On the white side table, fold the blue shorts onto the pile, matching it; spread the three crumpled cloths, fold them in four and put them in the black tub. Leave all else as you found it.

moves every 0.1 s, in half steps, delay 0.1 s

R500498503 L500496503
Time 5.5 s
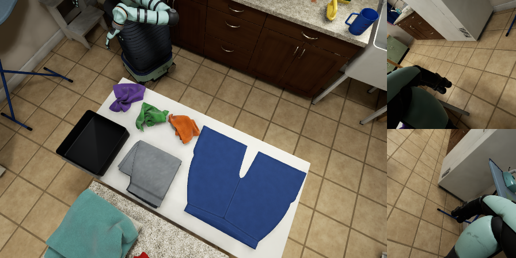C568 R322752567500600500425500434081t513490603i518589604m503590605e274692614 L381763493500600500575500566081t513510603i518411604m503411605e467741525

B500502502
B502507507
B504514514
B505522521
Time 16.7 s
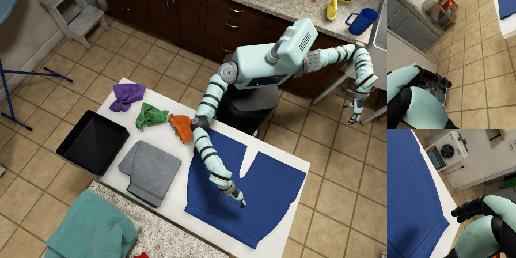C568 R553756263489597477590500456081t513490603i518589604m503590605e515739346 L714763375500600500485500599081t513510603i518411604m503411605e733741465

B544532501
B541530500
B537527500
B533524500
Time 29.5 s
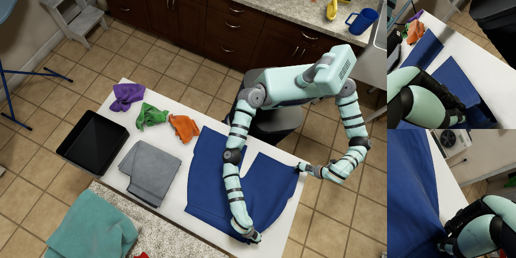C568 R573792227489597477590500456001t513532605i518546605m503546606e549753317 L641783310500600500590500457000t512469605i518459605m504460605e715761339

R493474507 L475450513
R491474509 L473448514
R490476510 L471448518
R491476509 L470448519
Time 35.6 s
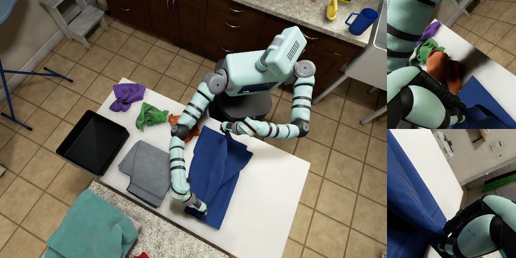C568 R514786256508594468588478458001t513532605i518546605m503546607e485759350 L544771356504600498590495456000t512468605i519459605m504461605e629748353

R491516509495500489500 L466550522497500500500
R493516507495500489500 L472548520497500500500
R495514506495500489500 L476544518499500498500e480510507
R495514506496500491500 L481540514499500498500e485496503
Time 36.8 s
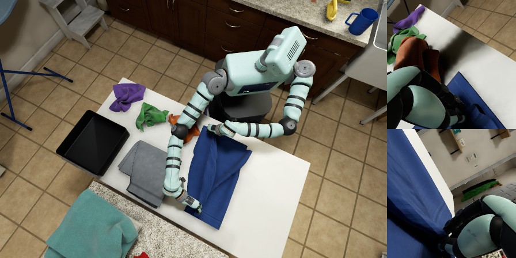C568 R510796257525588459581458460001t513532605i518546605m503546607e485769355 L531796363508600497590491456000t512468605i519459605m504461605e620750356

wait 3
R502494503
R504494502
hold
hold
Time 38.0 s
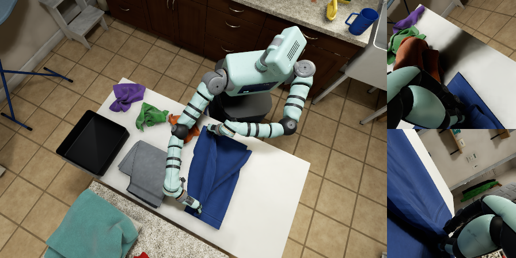C568 R510795257525588459582458460007t513531603i518550604m503551605e485769355 L530796363508600497590491456003t512468603i518454605m503451605e620749356

R496494505t500480501i500518501m502517500 L500494503t501521501i500478500m501479501
R496494505i500512501m501509500 L500494503t500515501i500485500m500489500e497486500
R497494507t500494500i500504500m500503500 Lt500505500i500495500m500497500e497484500
R496494508i500499500
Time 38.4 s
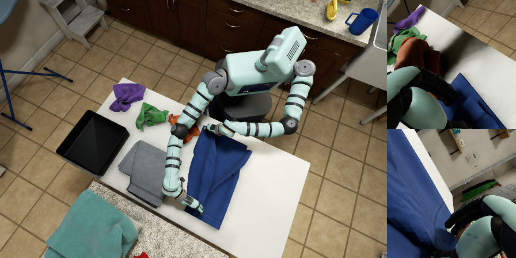C568 R509795258525588459581458460037t513514604i518564605m504564605e485768355 L530795363508600496590491456037t513485605i518436605m503436605e619745356

R493494507t500501500 L502494503e499488498
R493492507502500503500 L501492502500500503500e500484497
R491484509503500508500 L501486502501500504500e505486496
R490476510504500512500 L504478502502500506500e509488496
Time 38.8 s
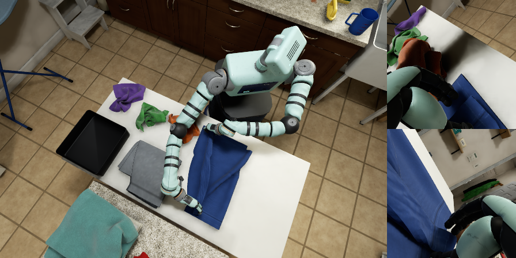C568 R507794259523589460583461460036t513515605i518563605m503564605e483767356 L530794363506600497590493456035t513485604i518437605m503437605e620741355

R489468513508500514500 L503468500503500508500e511490495
R489460515508500514500 L504464499505500506500
R492460516508500514500 L504462499504500505500
R493458515509498516500 L504460499502500506500
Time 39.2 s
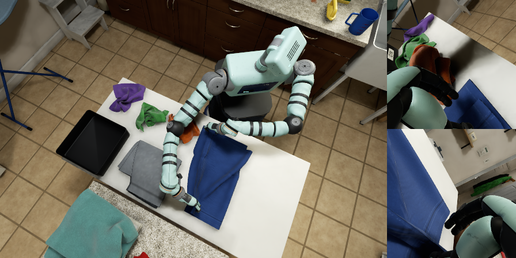C568 R504786262512593466587474458036t513515605i518563605m503564605e479762356 L530786363501600499590499456035t513485604i518437605m503437605e622739354

R498454518512498516500 L506458495
R505452524513500515500 L511454492
R511448532515500514500 L516452491
R513446538516498515500 L519448486
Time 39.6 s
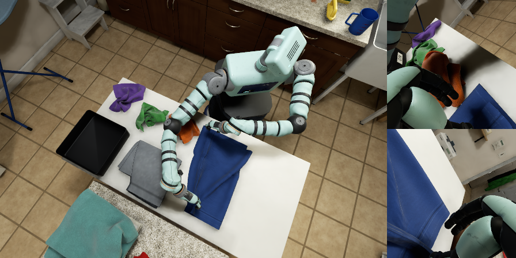C568 R504778266502597474589487456036t513515605i518563605m503564605e476754356 L532778361500600500590500456035t513485604i518437605m503437605e625734353

R516444543516498515500 L522444482
R518446542515500514500 L521446485
R512464526509500509500 L514466492
R505484511
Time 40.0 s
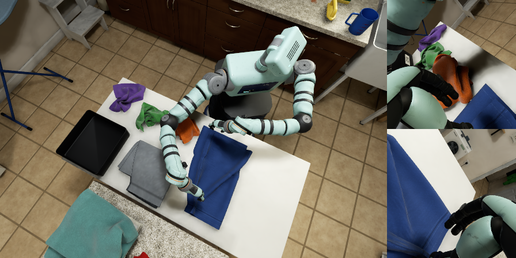C568 R507768274492598484590500456036t513515605i518563605m503564605e473746357 L536768357500600500590500456035t513485604i518437605m503437605e628729352

R502496503
hold
hold
hold
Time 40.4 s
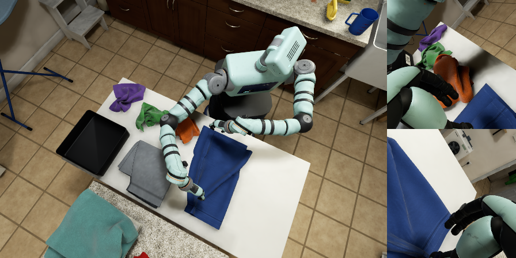C568 R507768274493598484590500456036t513515605i518563605m503564605e473746357 L536768357500600500590500456035t513485604i518437605m503437605e628729352

hold
hold
L502498503
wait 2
R504508509502500499500t500497500i500504500m500503500 L499512506t500497500i500503500m500503500
R505522516504500499500t500495500i500505500m500504500 L494530509t500495500i500505500m500505500
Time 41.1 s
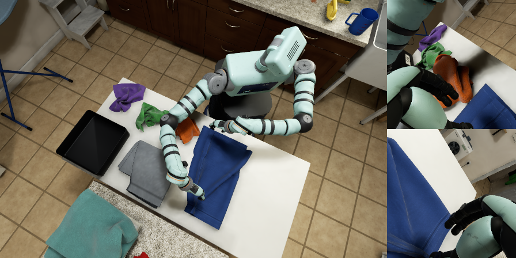C568 R507768274493598484590500456036t513515605i518563605m503564605e473746357 L536768357500600500590500456035t513485604i518437605m503437605e628730352

R502530520504500499500m500504500 L491540511t500498500i500502500m500502500
R502532520503500498500 L491542511t500490498i499506499m500503499
R504534519505500496500 L491544511t500499500i500502500m500501500
R504536519506500498500 L493546510t500492498i500506499m500503499
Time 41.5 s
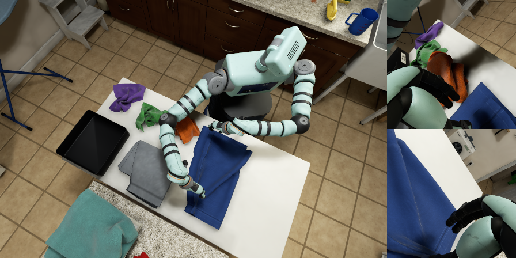C568 R507777278494599488590500456045t513511605i518568605m503568605e471750360 L533779359500600500590500456023t513477604i517443605m503441605e626736353

R503536515506500498500 L496546508t502482495i500513497m500508498e491526504
R503536510505500496500 L497544507t500497500i500502500m500501500
R502534506503500498500 L500538503t499506502i500495501m500498501
R502534503 L501536502t499512503
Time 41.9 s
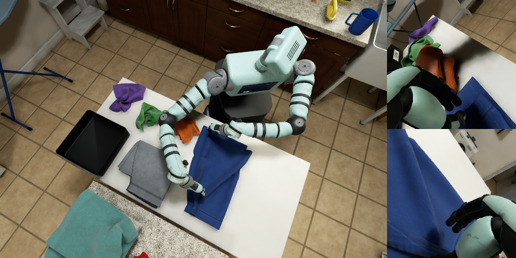C568 R508785280496600491590500456045t513510605i518568605m503568605e471754362 L532788360500600500590500456009t514469602i518449604m503445604e625741353

R502530503 L502532503
R502526503 L502528503
R501522502 L501524502
R501520502 L501520502
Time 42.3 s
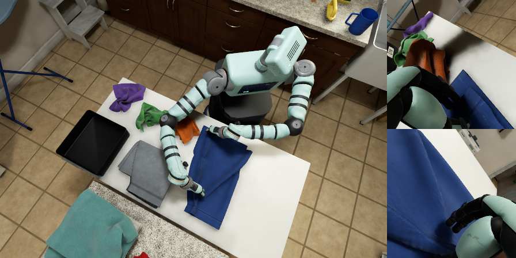C568 R508792280496600492590500456045t513510605i518568605m503568605e471757362 L532796360500600500590500456024t513479604i518442605m503442605e625746354

R501516504 L501516502
R501512504 L502510503
R501506502 L502504503
hold
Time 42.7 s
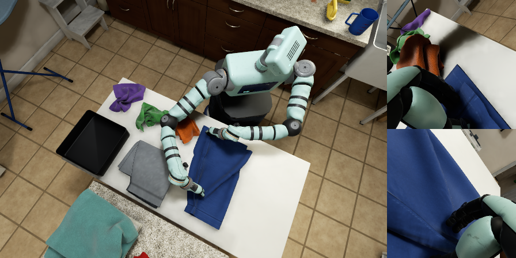C568 R508796280496600492590500456045t513510605i518568605m503568605e472759363 L532800360500600500590500456025t513479604i518442605m503442605e624748355

hold
hold
R502500503t500506500i500495500m500495500 Lt500495500i500505500m500505500
R501504504 L502500503
R500504503m500495500 Li500505500m500505500
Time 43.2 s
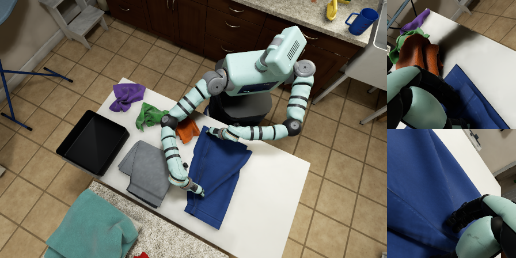C568 R508797280496600492590500456041t513512605i518566605m503566605e472759363 L532800360500600500590500456022t513478604i518443605m503443605e624748355

R500502503t500505500i500496500m500495500 Lt500496500i500505500m500505500
Rt500504500i500496500m500495500 L501500502t500495500i500505500m500505500
Rt500504500i500496500m500495500 Li500506500m500506500
Rt500504500i500496500m500495500 Lt500495500i500506500m500506500
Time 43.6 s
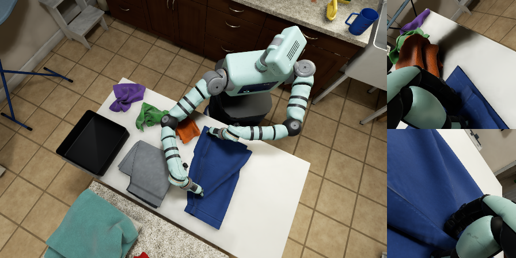C568 R507798281496600492590500456030t513518605i518561605m503560605e472760363 L532800360500600500590500456013t513474605i518448606m503448606e624748355

Rt499504500i500496500m500495500 Lt500494500i500507500m500506500
Rt499504500i500496500m500495500 Li500508499m500506499
Rt500505500i500496500m500495500 Lt500493499i500508498m500507499
Rt500505500i500496500m500495500 Lt500492499i500509498m500507499
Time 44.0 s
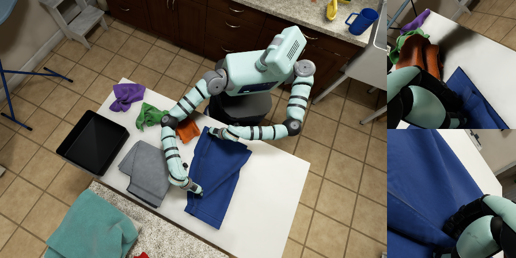C568 R507798281496600492590500456019t513523605i518555605m503553605e472760363 L532800360500600500590500456004t512470605i518454606m503454606e624748355

Rt500505500i500496500m500495500 Lt500492499m500507499
Rt500505500i500496500m500495500 Lt500497499i499505499m500502499
Rt500505500i500496500m500495500 Lt502481493i498511495m501508496
Rt500505500i500496500m500494500 Lt504467484i497520490m502513493
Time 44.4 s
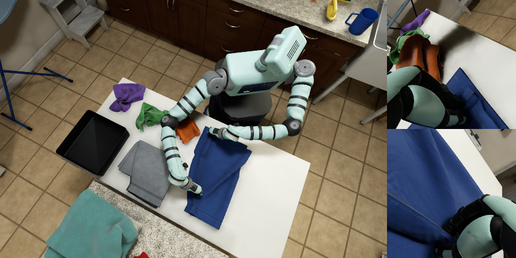C568 R507798281496600492590500456010t513528605i518551605m503549606e472760363 L532799360500600500590500456001t512470606i518457606m503456606e624748355

Rt500505500i500495500m500494500 Lt506458474i496526484m502517491
Rt500505500i500495500m500494500
Rt500506499i500495500m500494499
Rt500507500i500495500m500494499
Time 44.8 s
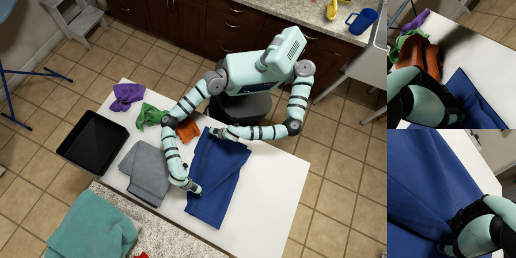C568 R508798281496600492590500456001t513531605i518547606m503543606e472760363 L532800360500600500590500456000t512466605i518459605m503460605e624748355

Ri500494499
Rt500503498i500493498
Rt500506498i500495499
Rt501524492i498487495m502490495 Li496526484
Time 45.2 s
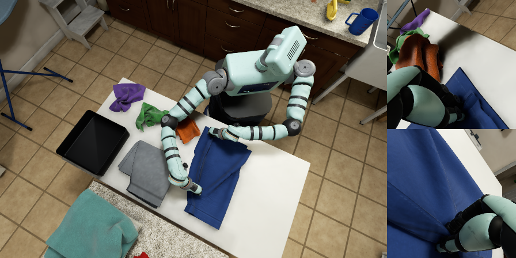C568 R507798281496600492590500456000t513530606i518544606m503542607e472760363 L532800360500600500590500456000t512466605i518459605m503460605e624748355

Rt504539483i497479490m502486492
Rt506548473i497472484m502482489
R500494503499500498500m500481488 L501496502
R500488503498500494500 L501486504
